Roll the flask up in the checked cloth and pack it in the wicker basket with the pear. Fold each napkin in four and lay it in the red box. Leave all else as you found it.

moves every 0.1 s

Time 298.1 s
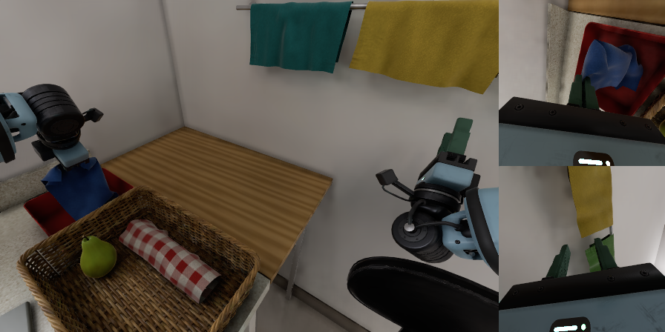C534 R597545343545438564464421450045e612528266 L383583366450579535564561454003e371531280 E510535

L487518509e499508503
L487519509500500499500e499511503
L487518509500500499500e501510503
L487518508499500499500
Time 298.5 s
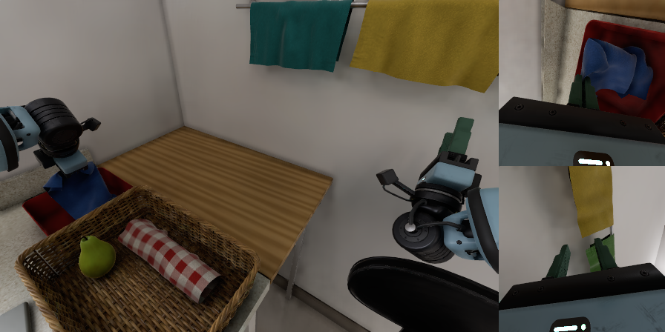C534 R597544343545438564464421450045e612528266 L377590369451580534566560454003e371535281 E510535

L489515509
L492513506
L495507504500500499500
L498503502
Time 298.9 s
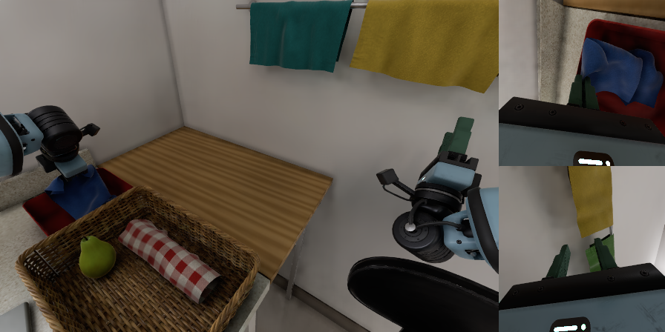C534 R597544343545438564464421450045e612527266 L374595372452581534566559454003e372537283 E510535

hold
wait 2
L501496499
L503492497
L506486495
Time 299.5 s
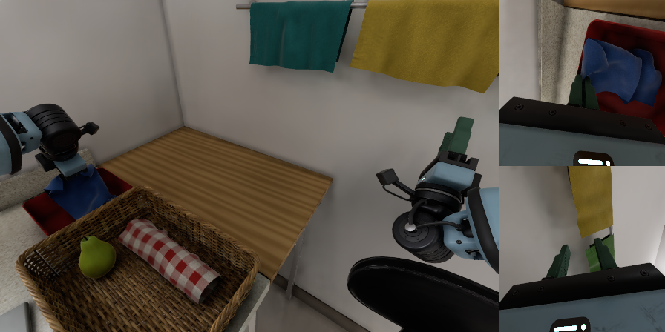C534 R597544343545438564464421450045e612527266 L374594372452581534566559454003e371536282 E510535

L509480494
L510477493499500500500
L510477493
L510477493499500499500
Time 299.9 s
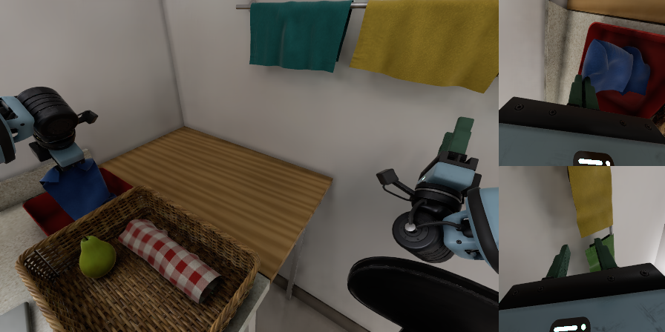C534 R597544343545438564464421450045e612527266 L378585369452581534566558453003e371534281 E510535

L510476493
L510477493499500499500
L511477493499500499500e502490499
L511477493499500499500e502488498
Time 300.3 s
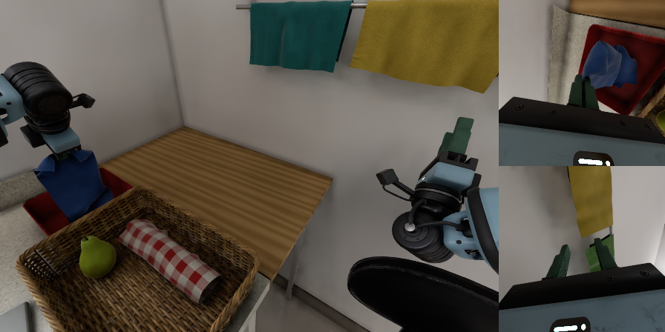C534 R597544343545438564464421450045e612528266 L383574366454582533567557452003e371531280 E510535

L511476493499500498500
L510476492
L510475493499500499500
L510475493498500498500
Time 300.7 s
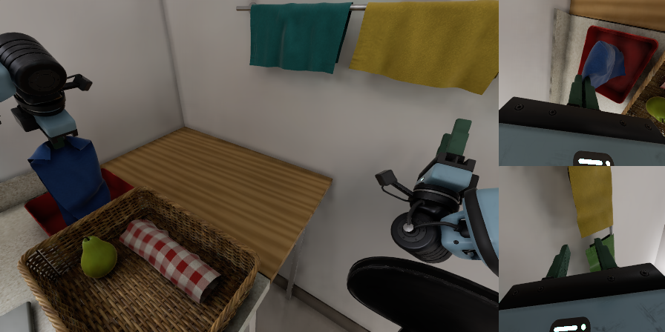C534 R597545344545438564464421450045e612528267 L388564363456584532568554451003e372527280 E510535

L511476492498500497500
R500500500 L512479492
L513480491499500498500
L515483490498499497500e505489500
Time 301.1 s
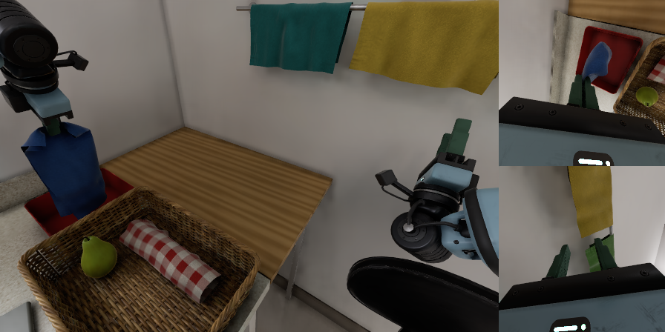C534 R597545344545438564464421450045e612528267 L393554359459586530570551450003e374523280 E510535

L515486489498499497500e505489500
L512490491498500498500
L509494494
hold
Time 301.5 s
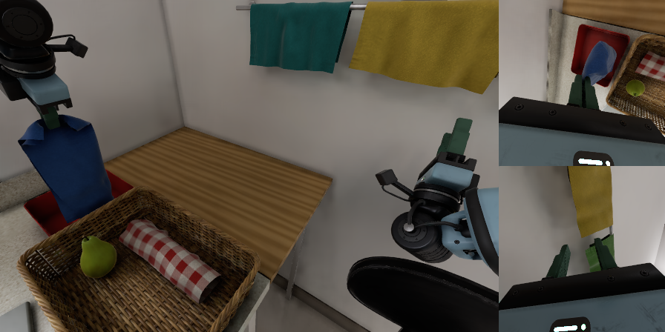C534 R597545343545438564464421450045e612528267 L398549355461588527572547449003e375520280 E510535

hold
L500500500
hold
hold
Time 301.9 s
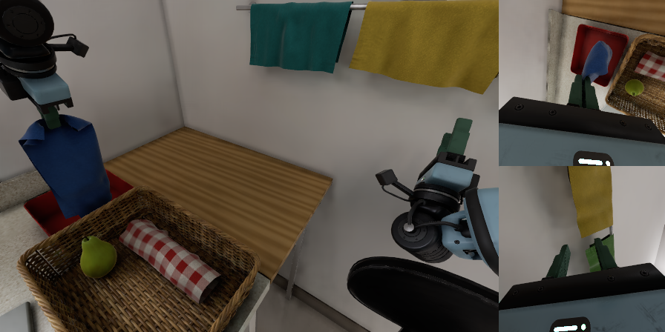C534 R597545343545438564464421450045e612528266 L399549355461588527572547449003e375520280 E510535

hold
hold
hold
hold
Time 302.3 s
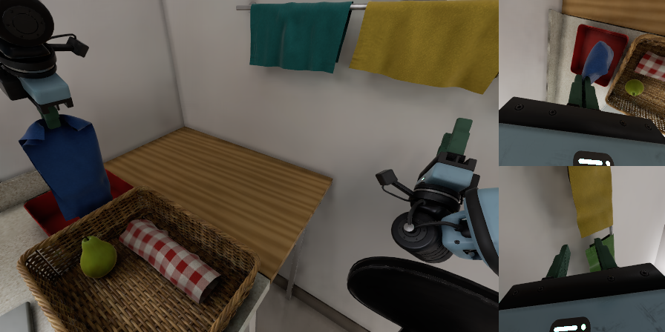C534 R597545343545438564464421450045e612528266 L399549355461588527572547449003e375520280 E510535

hold
hold
hold
hold
